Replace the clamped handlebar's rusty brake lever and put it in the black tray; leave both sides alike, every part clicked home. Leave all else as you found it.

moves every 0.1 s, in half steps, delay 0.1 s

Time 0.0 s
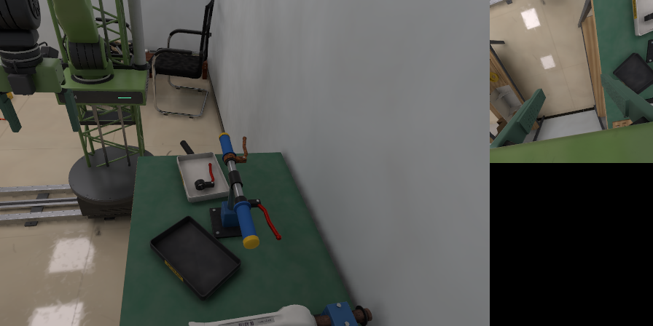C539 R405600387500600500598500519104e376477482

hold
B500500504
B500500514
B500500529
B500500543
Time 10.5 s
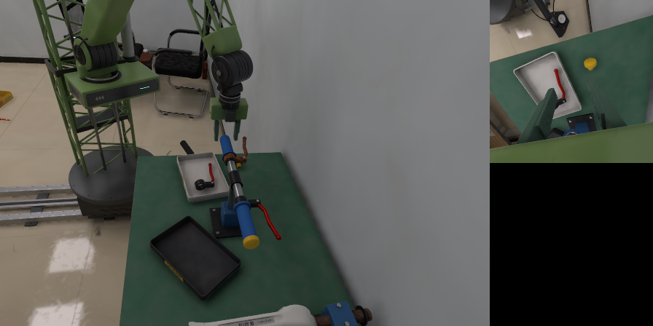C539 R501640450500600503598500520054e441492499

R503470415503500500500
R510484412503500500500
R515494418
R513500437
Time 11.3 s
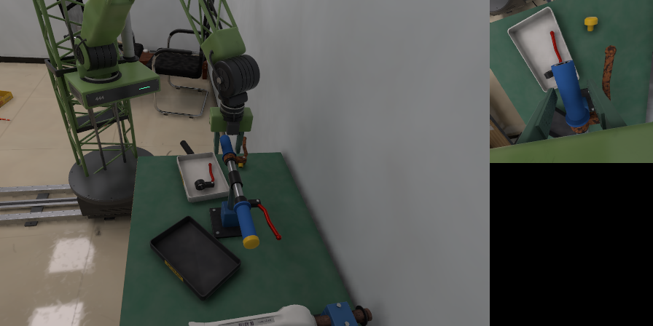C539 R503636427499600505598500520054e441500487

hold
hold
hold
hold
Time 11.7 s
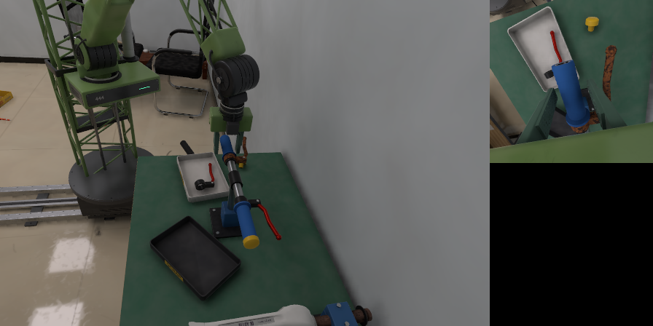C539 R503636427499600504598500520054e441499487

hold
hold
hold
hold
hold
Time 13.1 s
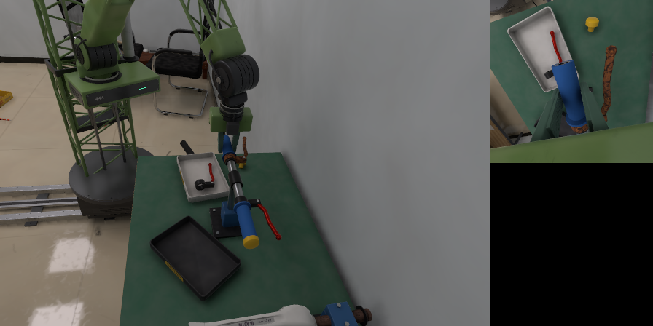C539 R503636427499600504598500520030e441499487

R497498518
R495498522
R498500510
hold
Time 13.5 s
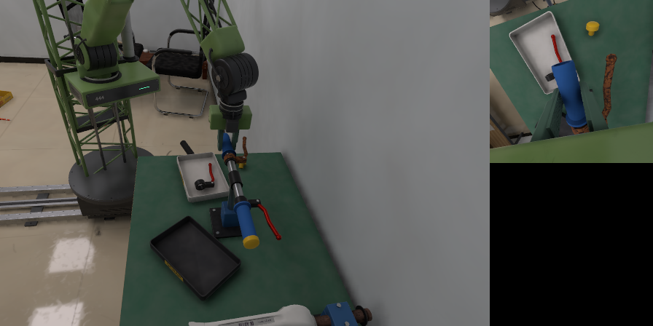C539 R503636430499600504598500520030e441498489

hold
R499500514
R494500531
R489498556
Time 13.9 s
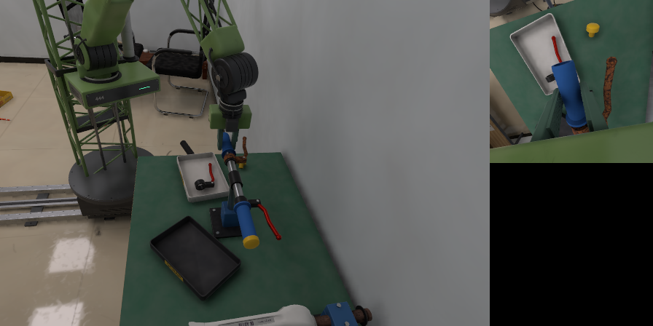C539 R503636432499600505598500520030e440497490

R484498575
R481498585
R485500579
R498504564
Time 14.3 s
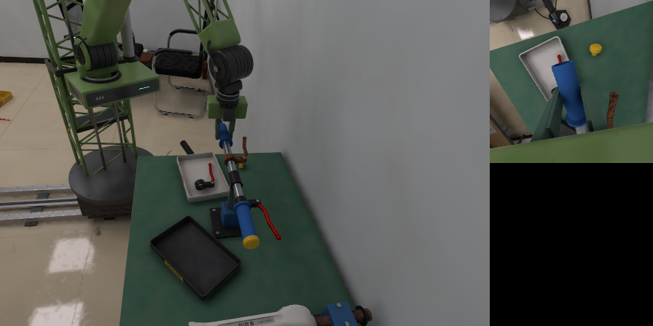C539 R499636449499600504598500520030e438490500

R515510547
R545520530500500500500
R569528521
R588534510497500500500
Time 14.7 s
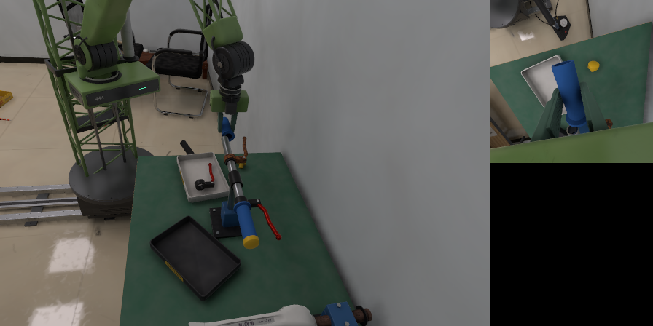C539 R505639457499600504598500520030e445493503

R595536500
R597536493
R594540488499500498500
R576544489496500498500
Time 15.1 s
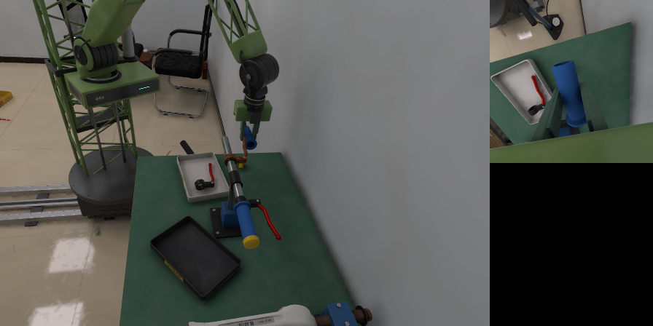C539 R525647456499600503598501520030e460505501

R555554489
R531572490
R515588493499498498500
R507584496
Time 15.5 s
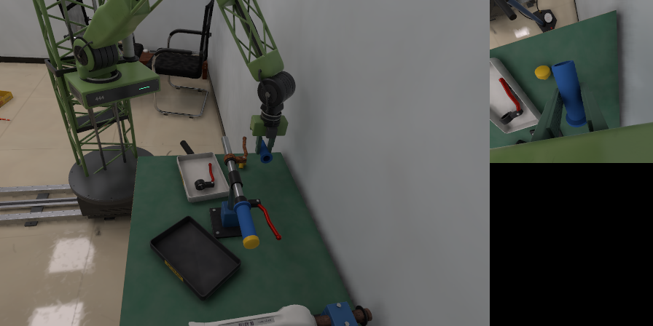C539 R536661454499600501598501520030e469516497

R502568499499500498500
R500544500
R500524500
R498510501
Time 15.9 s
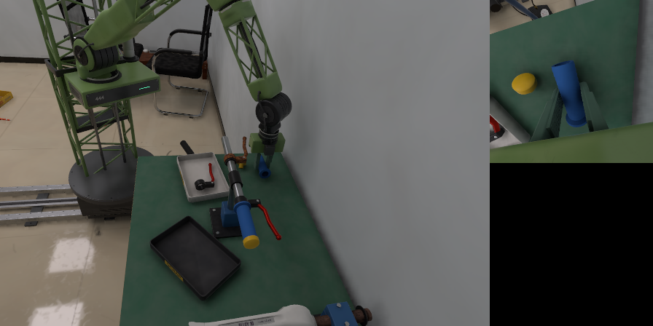C539 R536674454500600501598500520030e473523494

R498504501500500500510
R500502500500500500500
hold
hold
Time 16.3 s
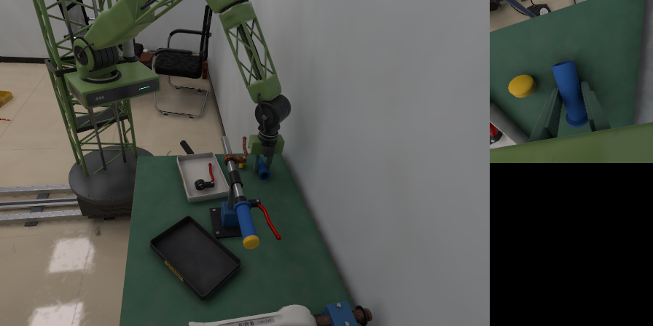C539 R536674454500600500598500520040e474523495

hold
R500500500500500500492
hold
hold
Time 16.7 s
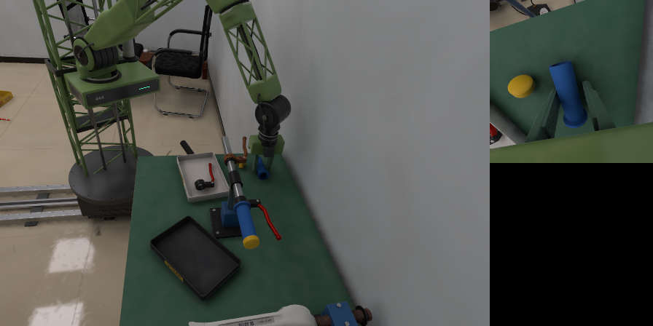C539 R536674454500600500598500520032e474523495

hold
hold
R500484500500500500522
R500464500
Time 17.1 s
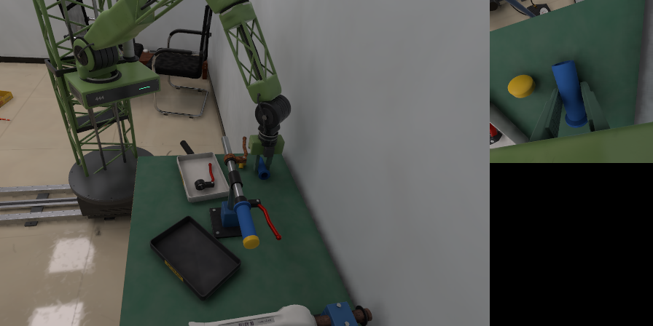C539 R536674454500600500598500520033e473522495

R502434496500500497500
R504412489502500496512
R504398476501500494500
R505396465502500493508
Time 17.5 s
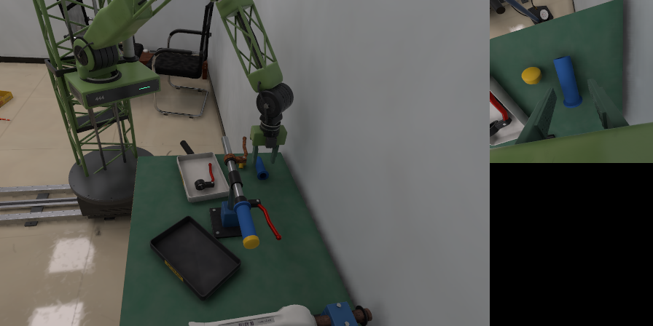C539 R537659452502600501598498520060e466513497

R501400450502500493500
R495406440502500493509
R487416433502500493500
R476422427502500493504
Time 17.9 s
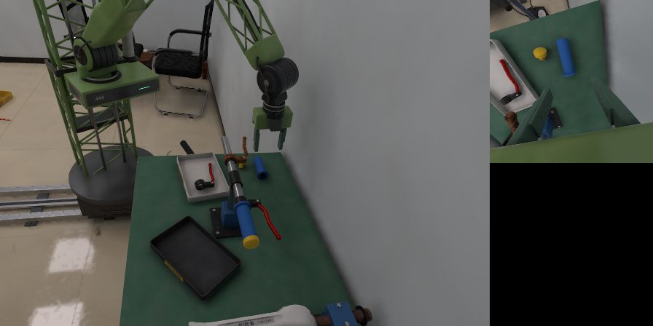C539 R537638441507600502598492520076e456505495

R465432423501500492500
R451446421501500492500
R436462421501502494500
R426482426501502494500
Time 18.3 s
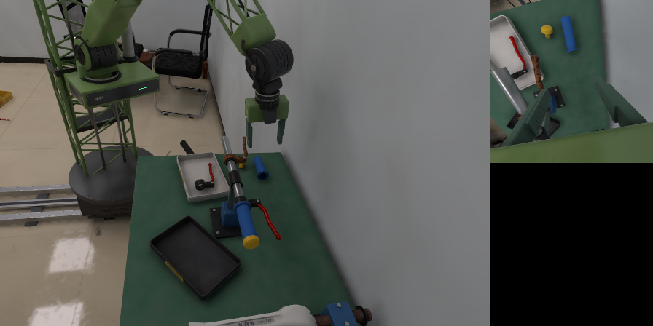C539 R527624425513599503597486520079e445501488

R424502438502500493500
R428518453502500493500
R453536471
R478546489500500497500
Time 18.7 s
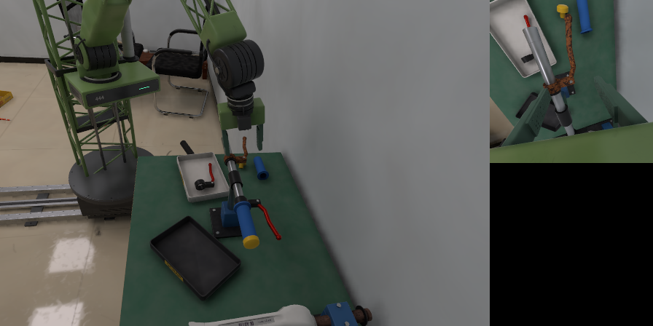C539 R512625412518598504596482519079e436500481

R497544497
R502536499
R504522502
hold
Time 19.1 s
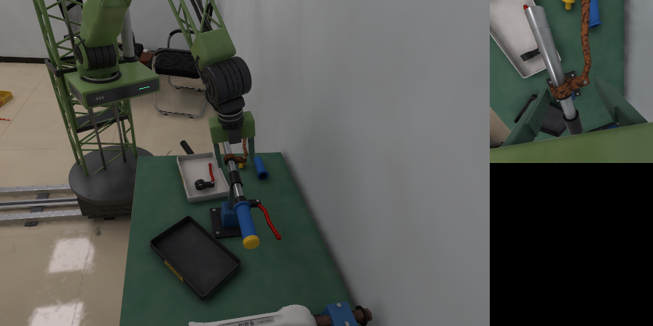C539 R511634412519598504596481519079e438503479

hold
hold
hold
R502498499
R500500497500500500460
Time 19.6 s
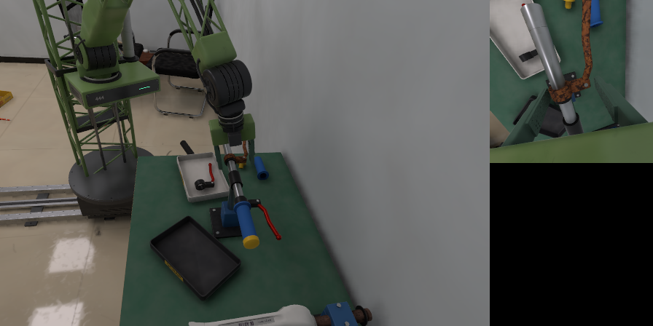C539 R511634412519598504596481519079e438503479

R500500497500500500460
R500500500500500500460
R500500500500500500460
R500500500500500500490
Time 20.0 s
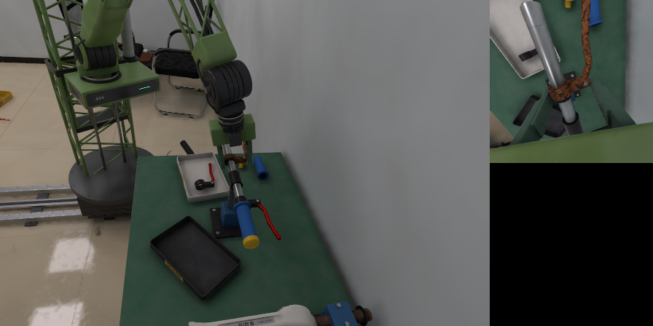C539 R511634411519598504596481519063e438503479

R500500500500500500490
R500500503500500500490
R498500507
R497500513
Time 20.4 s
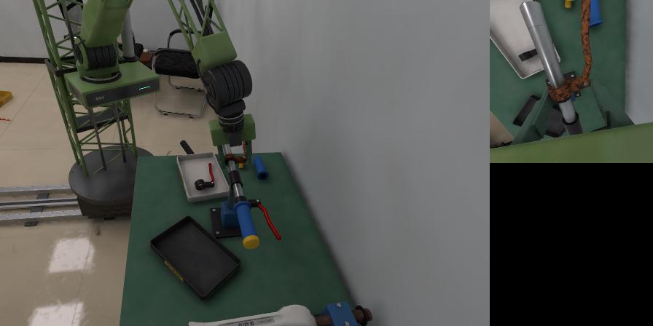C539 R511634411519598504596481519063e438503479

R495500519
R493500523
R494500521
R498500504
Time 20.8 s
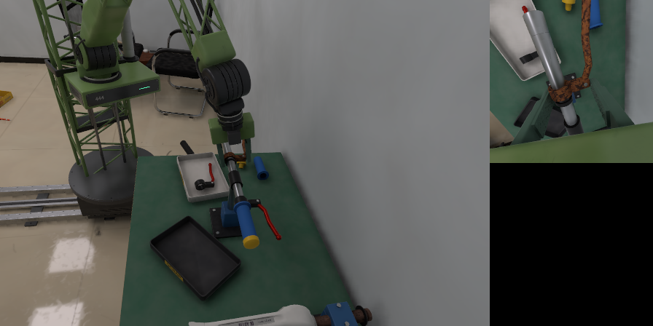C539 R511634415519598504596481519063e438502481

hold
hold
R497500513
R494500531
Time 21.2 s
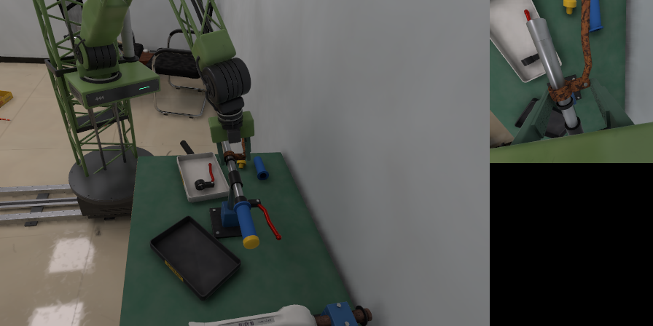C539 R510634415519598504596481519063e437501481

R488498559
R483498581
R482498595
R479500592
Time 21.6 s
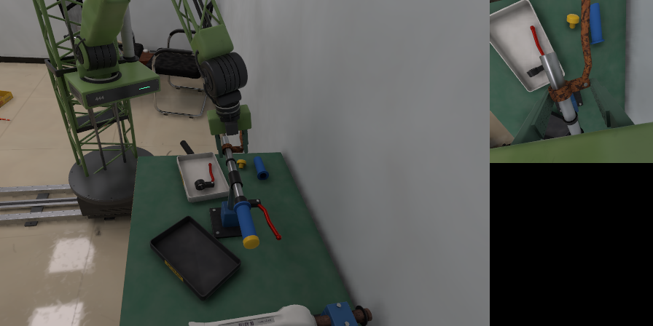C539 R507634431519598503596481519063e436494490

R480496573500496500500
R481488546498492501500
R474478516497486503500
R467470491497480503500
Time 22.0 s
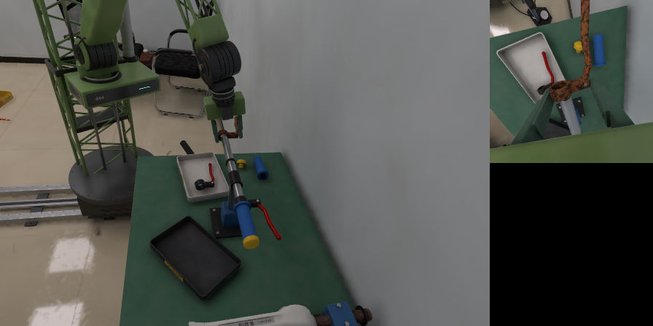C539 R503632442518598503595482525063e432488497

R460466458497474503500
R460470429495468504500
R465478413494466505500
R474490405493464504500
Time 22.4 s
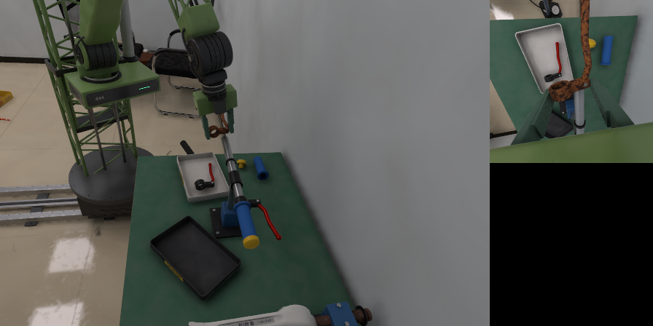C539 R495626432515599503589485544063e427488493

R482504401493464504500
R484510402495464504500
R488516404495464504500
R494524404494464502500
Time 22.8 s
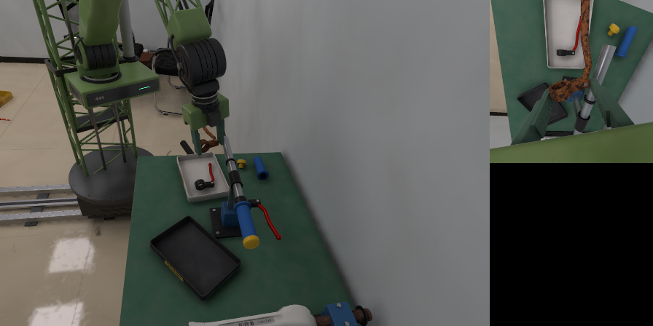C539 R491626411512599503574489567063e427496480

R497530404493466504500
R498534406494464505500
R502540408495464504500
R505542411495464504500
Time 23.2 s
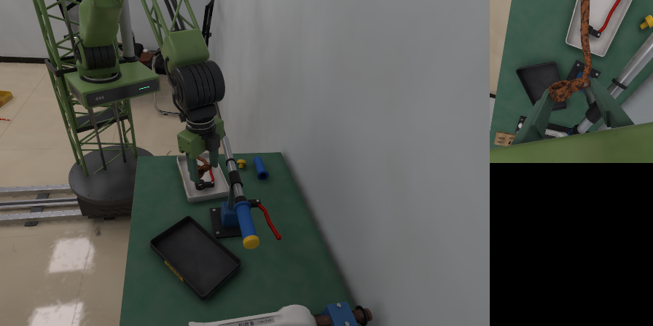C539 R490633390508600502553494584063e430508466

R507546414495464504500
R507550414495464504500
R509556416497466503500
R511556421497466503500
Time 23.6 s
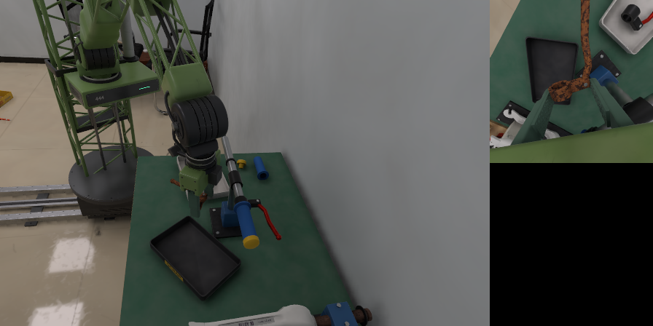C539 R491643371504600501529497596063e434525453

R511562429497466505500
R510562440497468505500
R507552461498476501500
R502536483498486501500
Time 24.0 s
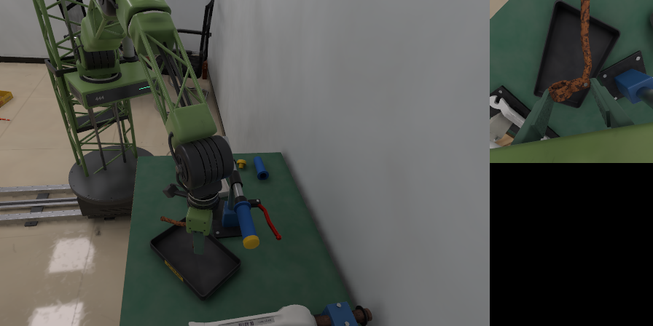C539 R494658357501600501503499600063e438541443

R500516497
hold
R500498500
hold
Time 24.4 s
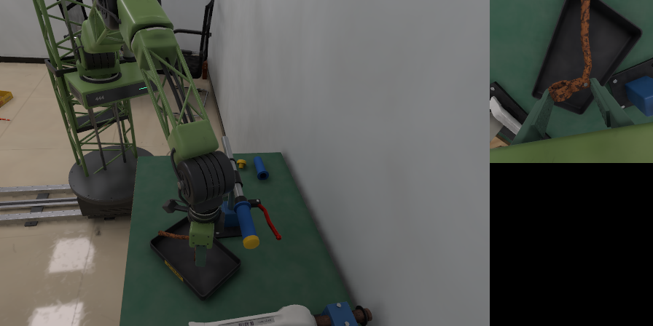C539 R494660356501600500501500600063e439542442

hold
hold
R500512497
R502528496
R502548493
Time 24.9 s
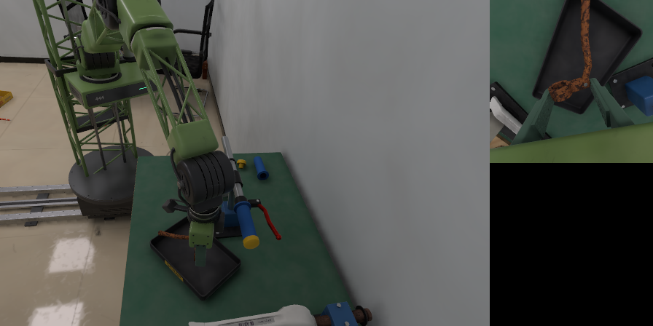C539 R494662356501600500501500600063e439544441

R502554493500502500500
R502546496
R502526499
R500508500
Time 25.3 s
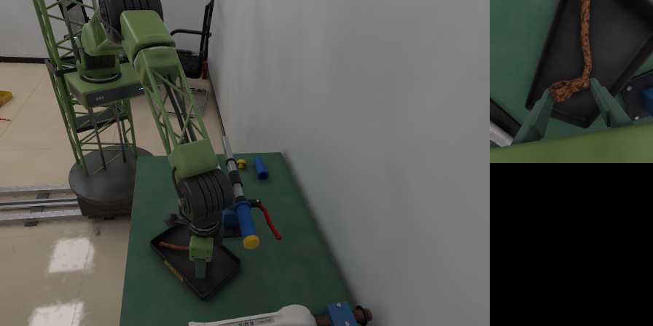C539 R494671355501600500502500600063e440550439

R500506500500500500510
R500502500500500500503
R500500500
hold
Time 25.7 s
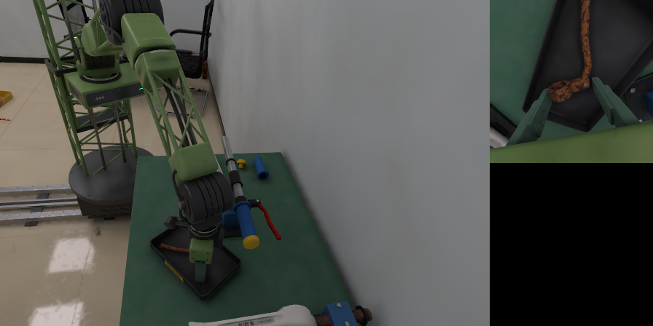C539 R494672355501600500502500600066e441550439

hold
hold
hold
R500486500502500499513
R498470501
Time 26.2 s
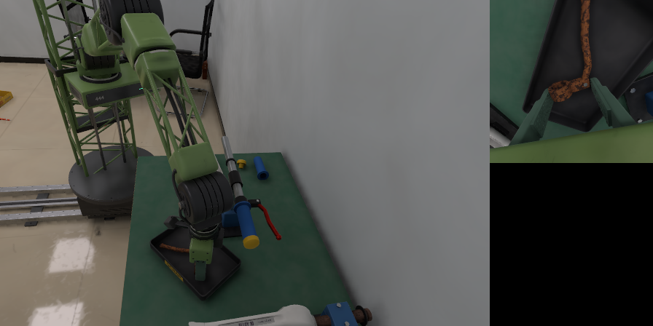C539 R494670355501600501502499600069e440550439

R498454507497506500500
R497448518493516498500
R490446542489524496500
R482454564488530494500
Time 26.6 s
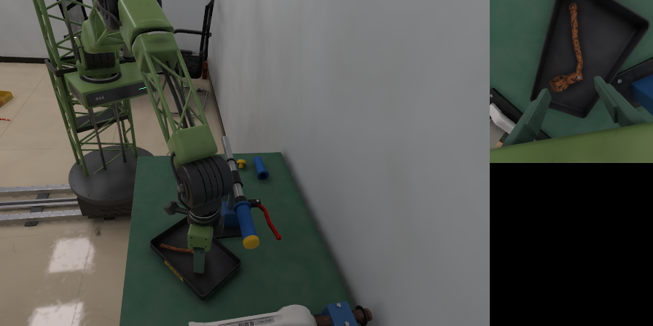C539 R493660361503600495515505599079e438538445

R481464578489534493500
R480472580488534492500
R481480585488534492500
R481482588490534490500
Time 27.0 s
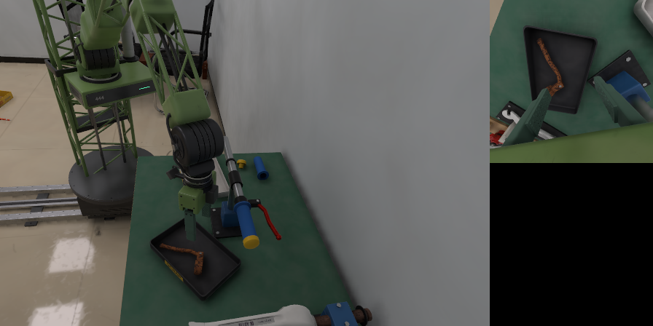C539 R489654379507598484541512591079e435518459

R481488585488534489500
R481490585488532489500
R484492585491530489500
R486496578493530488500
